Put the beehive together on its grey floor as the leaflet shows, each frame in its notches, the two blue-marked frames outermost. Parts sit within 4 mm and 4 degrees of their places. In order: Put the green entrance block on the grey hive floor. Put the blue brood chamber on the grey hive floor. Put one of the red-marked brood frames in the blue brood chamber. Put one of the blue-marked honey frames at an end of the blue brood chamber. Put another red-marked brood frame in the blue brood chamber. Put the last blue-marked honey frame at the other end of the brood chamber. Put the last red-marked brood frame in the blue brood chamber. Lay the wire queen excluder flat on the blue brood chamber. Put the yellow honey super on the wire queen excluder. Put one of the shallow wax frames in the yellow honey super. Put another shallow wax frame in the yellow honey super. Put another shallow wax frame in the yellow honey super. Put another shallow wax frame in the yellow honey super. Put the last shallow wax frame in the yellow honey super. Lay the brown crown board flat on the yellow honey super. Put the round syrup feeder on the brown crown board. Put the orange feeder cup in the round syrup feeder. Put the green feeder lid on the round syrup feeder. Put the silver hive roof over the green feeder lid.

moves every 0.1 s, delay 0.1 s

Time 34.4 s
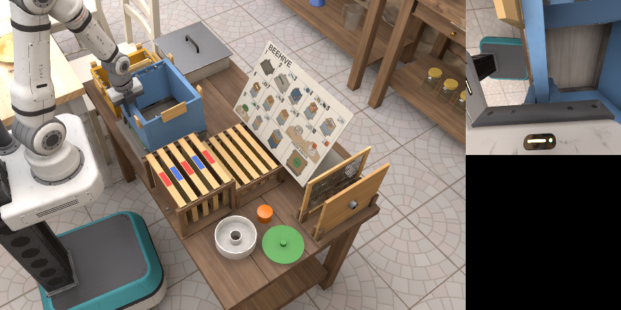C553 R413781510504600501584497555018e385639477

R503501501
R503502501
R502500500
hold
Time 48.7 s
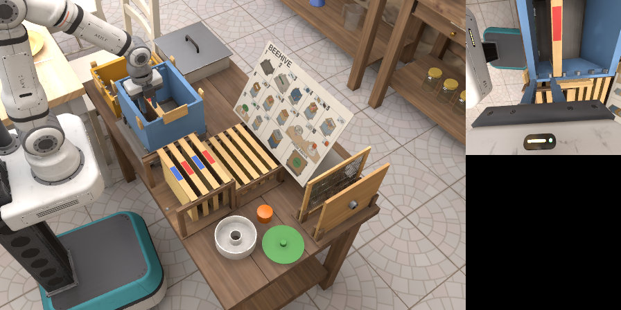C553 R434756490500600501584499555028e375633456

R522515453
R523519455
R524521456
R522520459
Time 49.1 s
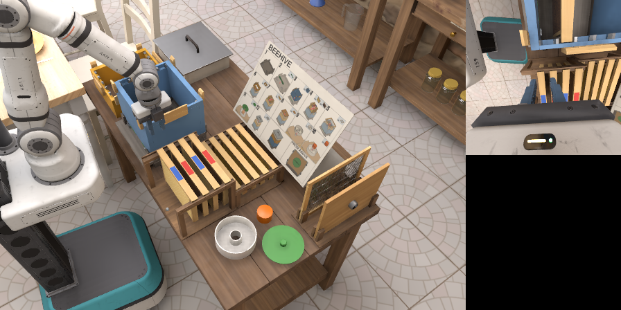C553 R443761470500600501584500555028e381634454

R519518463
R514513472
R508507484
R504502494
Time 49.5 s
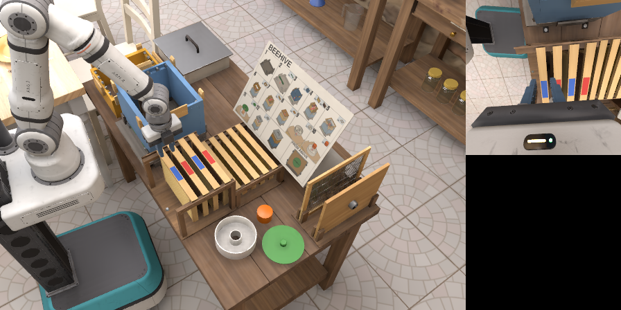C553 R450768455500600500584500555028e392636451

R501501499
hold
hold
R500500500
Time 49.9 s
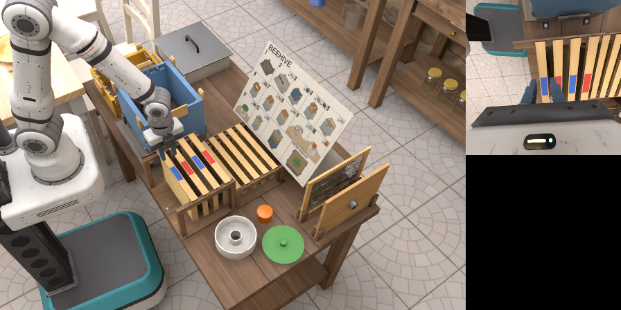C553 R451769453500600500584500555028e393637451

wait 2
R502503496
R505507492
R509514486
R512519482
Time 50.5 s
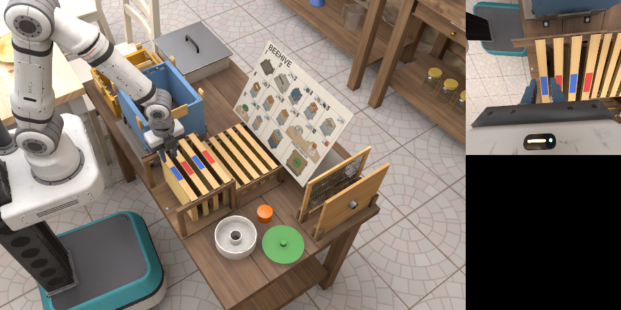C553 R452770452500600500584500555028e395637450

R511521483
R509519488
R504515494
R501512498
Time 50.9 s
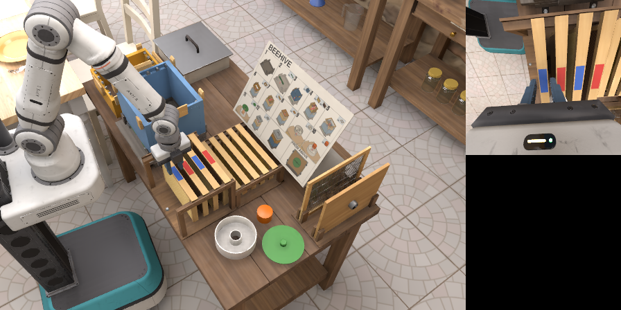C553 R456778445500600500584500555028e405641447

R500507500
hold
R500500500500500501500
R500499500500500501482
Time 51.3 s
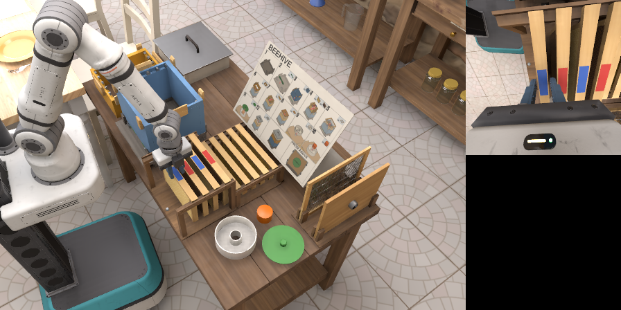C553 R457782445500600500584500555028e408643447

hold
hold
R500500500
hold
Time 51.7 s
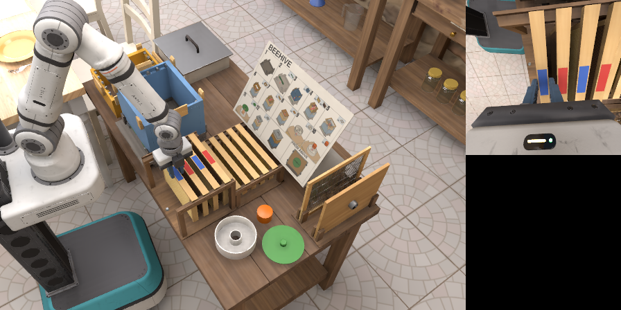C553 R457782445499600500584501555022e408643447

hold
R500492500
R500482500
R500465500
R499450499
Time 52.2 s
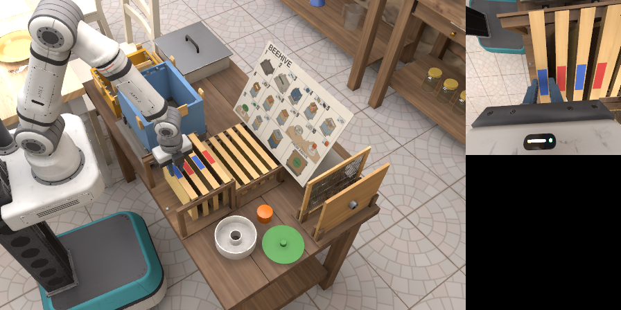C553 R457777445499600500584501555022e406642447

R500441499
R500439500
R500440500
R500444501
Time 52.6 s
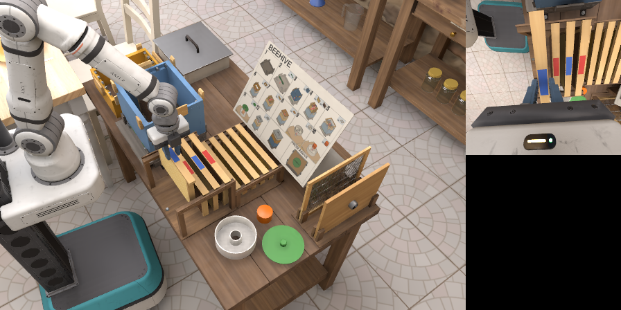C553 R457754445499600500584501555022e388635448

R499453504
R497462509
R493464520
R488462531
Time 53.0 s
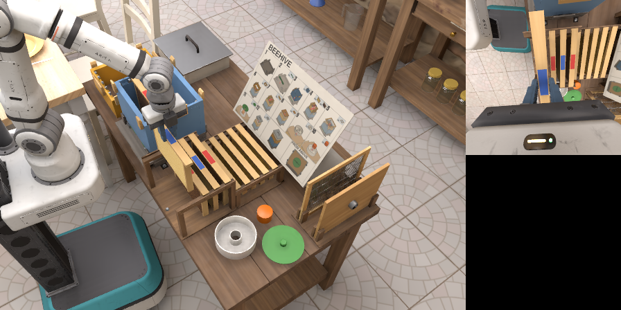C553 R456736447499600500584501555022e375633449

R484463540500500499500
R480468544
R476475547
R473483550
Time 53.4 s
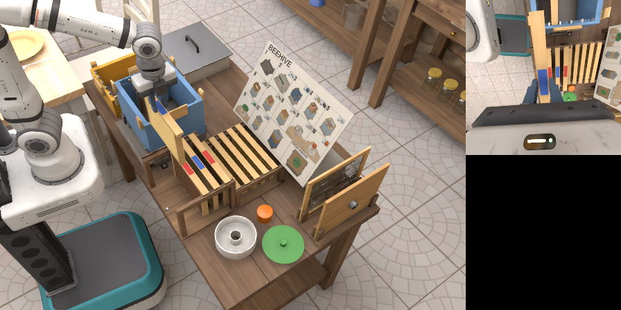C553 R449722464500600499584501555022e363632449

R470490551
R469494551
R469496550
R469497550
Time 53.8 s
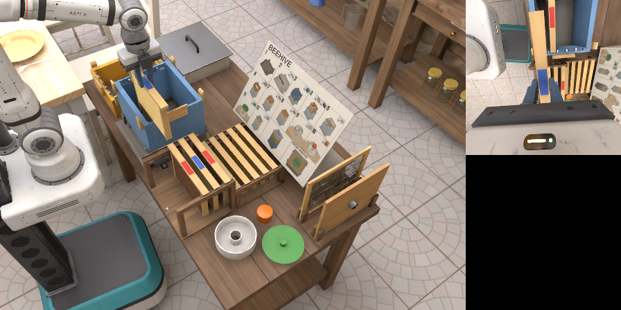C553 R437719485500600499584500555022e357633446

R469498550
R469498550
R472497545
R476497538501500500500
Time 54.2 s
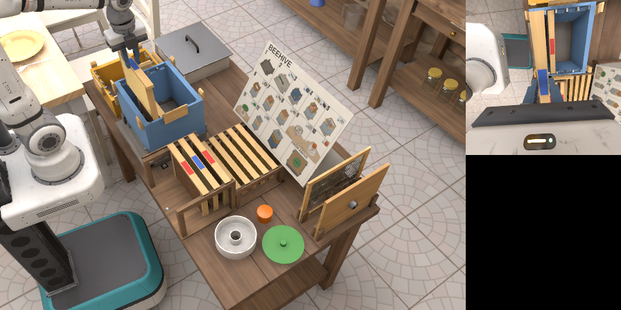C553 R424718506500600499584500555022e358633445

R484498525
R492498512
R498498504
hold
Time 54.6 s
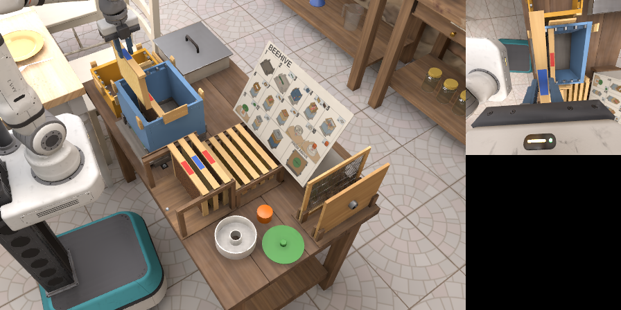C553 R419718514500600500584500555022e361632446

hold
hold
hold
R500506500
R500516500
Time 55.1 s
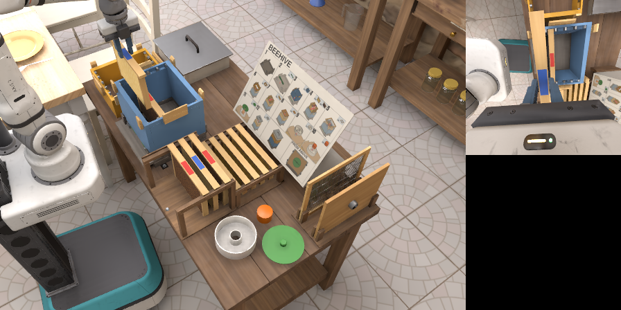C553 R419718515500600500584500555022e361632446

R501531500
R501543501
R500552501
R499554501501500501500
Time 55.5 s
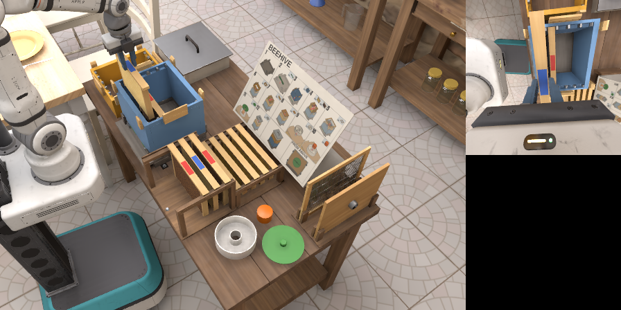C553 R419733515500600500584500555022e364632450

R499555500
R499553500501500501500
R500544500501500501500
R500533500
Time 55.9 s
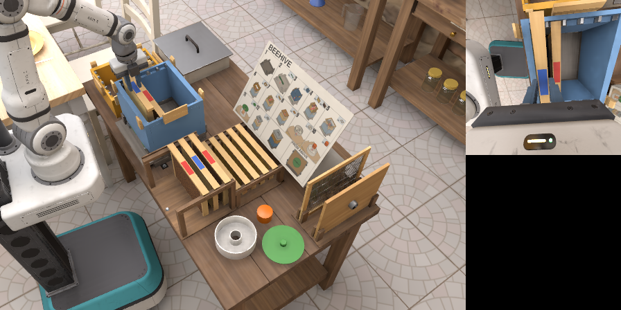C553 R419757515499600502584500555022e373634461

R500520499
R499511499
R500505499
R501502498
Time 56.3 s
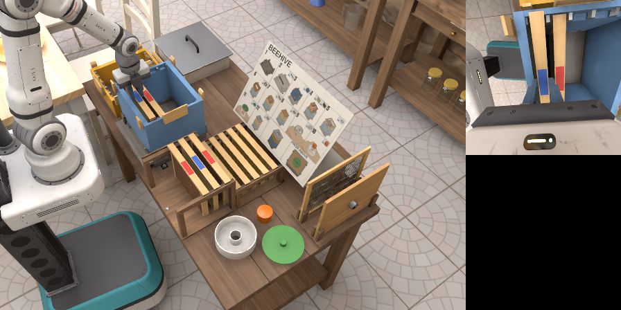C553 R419765515499600502584500554022e379635468

R501502498499500499500
R500502499497500498500
hold
hold
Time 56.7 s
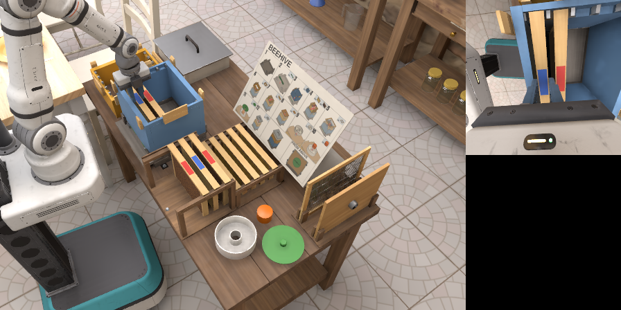C553 R419767515500600499584500554022e380636469

R500498500
hold
R500500500500500500510
R500500500500500500506
hold
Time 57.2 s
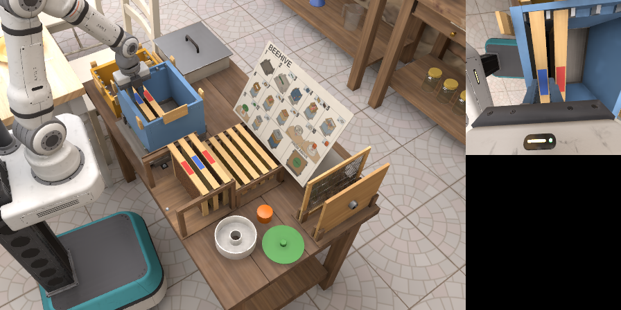C553 R419767515500600500584500554022e381636470

hold
R500499500
R500494499
R500487499
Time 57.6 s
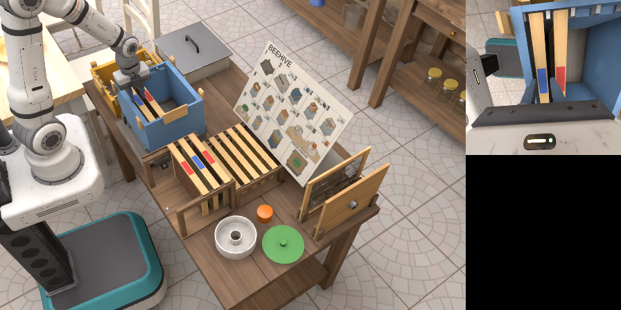C553 R419767515500600500584500554028e381636470

R501482498
R503481495
R510486485
R517490474
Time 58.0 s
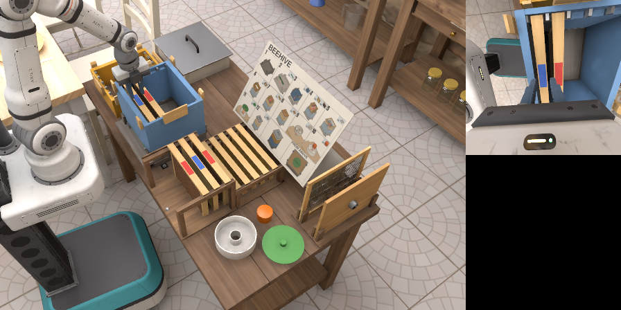C553 R420760514500600500584500554028e377635465

R522492464
R524491458
R525493454
R526495453
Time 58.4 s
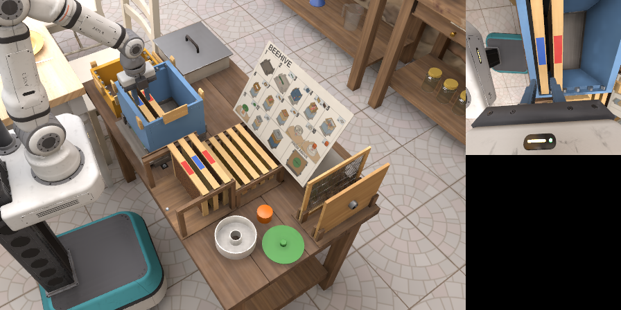C553 R428757500500600500584500554028e375633458

R527501454
R529506456
R531513459
R533518462
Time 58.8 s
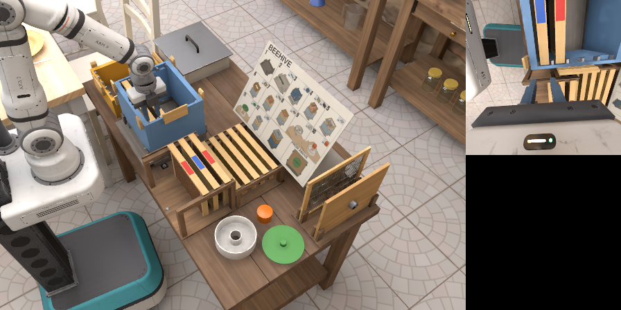C553 R439756481500600501584500554028e376633455

R535521465
R534523467
R531521470
R526518475
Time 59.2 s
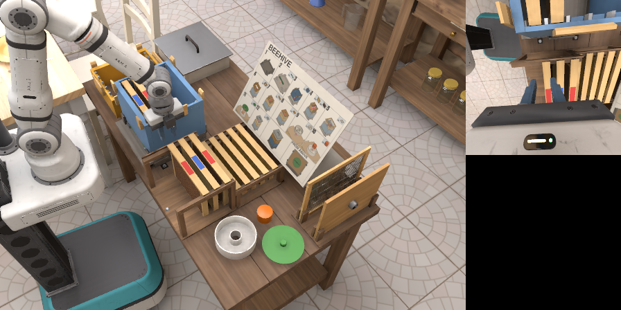C553 R452765466500600500584500554028e391636454

R516511484
R508506492
hold
R501500499
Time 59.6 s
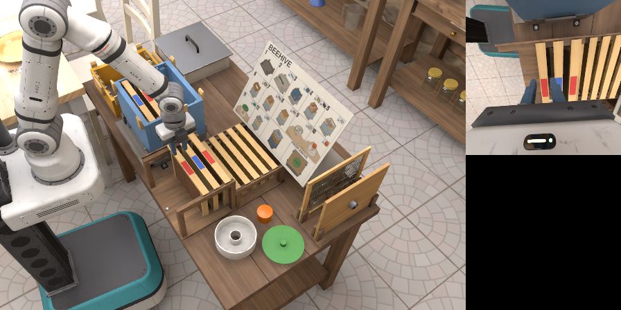C553 R459770459500600500584500554028e400639453

hold
hold
R500500500
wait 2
R502503497
R505508492
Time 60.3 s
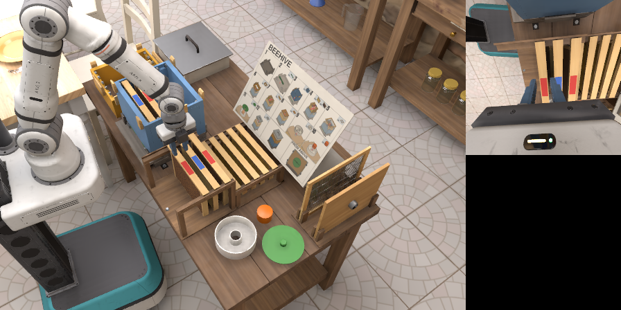C553 R460770459500600500584500554028e400639453

R509515486
R512520482
R511520483
R508518488
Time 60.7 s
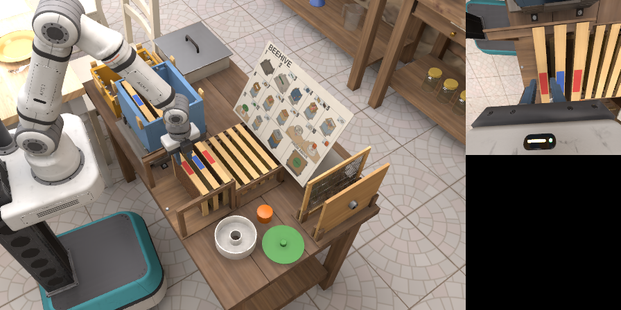C553 R463777453500600500584500554028e406642451

R504515494
R501512498
R500507500
hold
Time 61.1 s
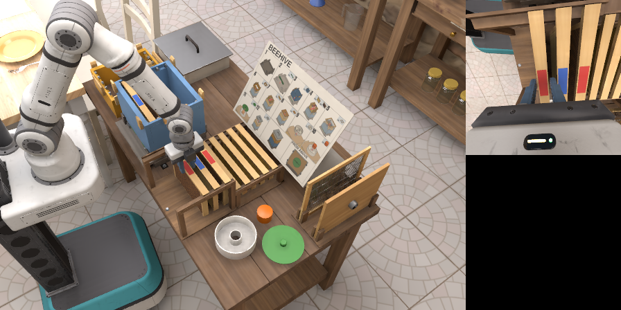C553 R465783450500600500584500554028e413646450

R500500500
R500500500500500500482
hold
hold
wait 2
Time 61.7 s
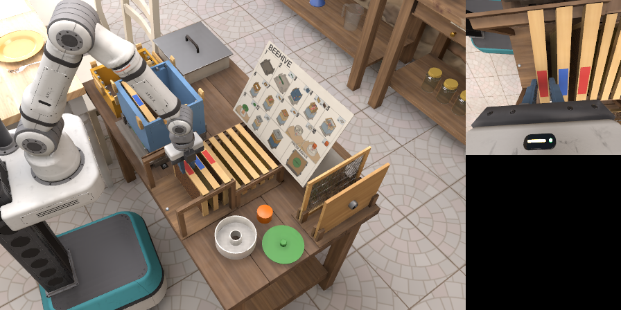C553 R465783450500600500584500554022e414646450

hold
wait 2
R500493499
R500484499
R500469500
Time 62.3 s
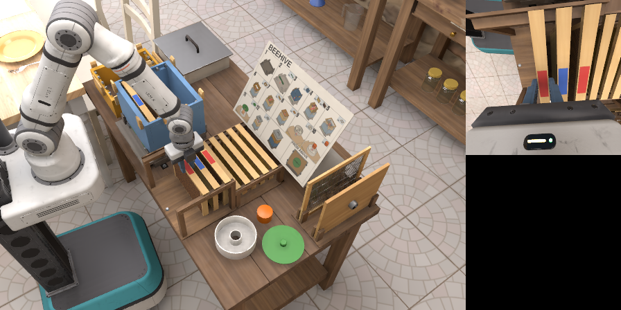C553 R465781450500600500584500554022e413646450

R499457500
R500449500
R500446500
R500445500
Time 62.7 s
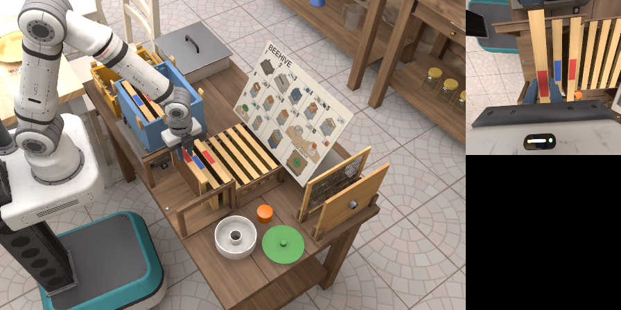C553 R465763450500600500584500554022e401640450

R500445500
R499447501
R498449505
R496451514
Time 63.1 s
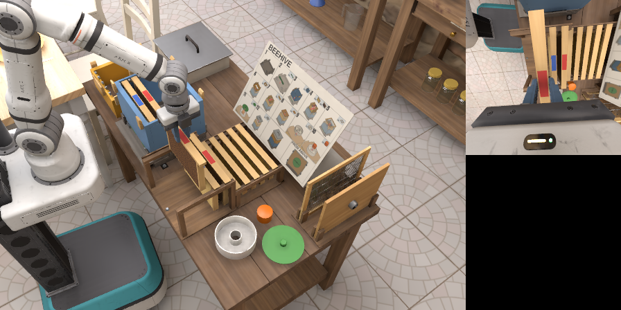C553 R465741451500600500584500554022e386635449

R494453523
R491457531
R488463537
R484472543
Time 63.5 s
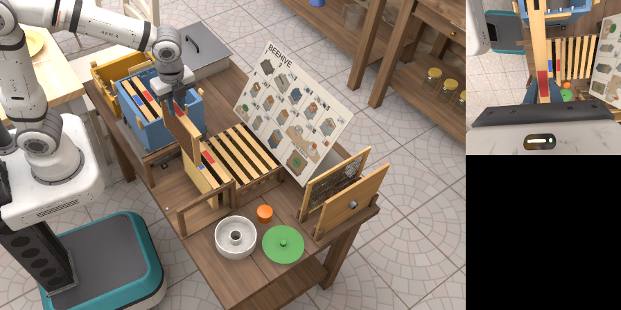C553 R462722461500600500584500555022e375633450

R481480546
R479489549
R478496550
R478501550
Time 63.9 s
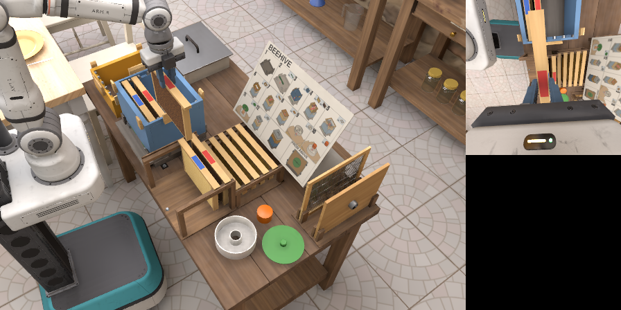C553 R454715480500600499584500555022e369633451

R478502550
R478502550
R478502551
R478503551
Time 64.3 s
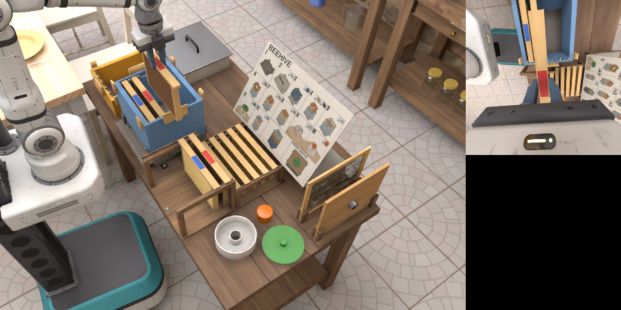C553 R445715501500600499584500555022e369633452

R478505550
R480507544
R484508537
R490507523
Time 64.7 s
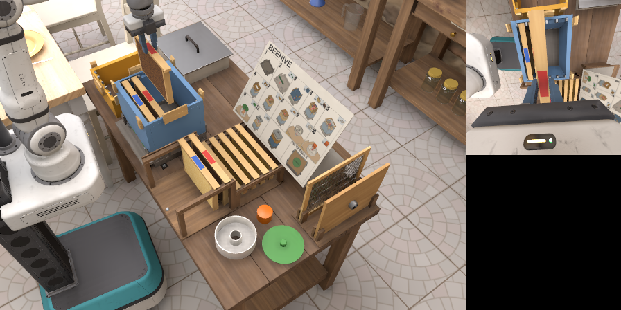C553 R437717520500600499584500555022e372633457

R496504512
hold
R500500501
hold
hold
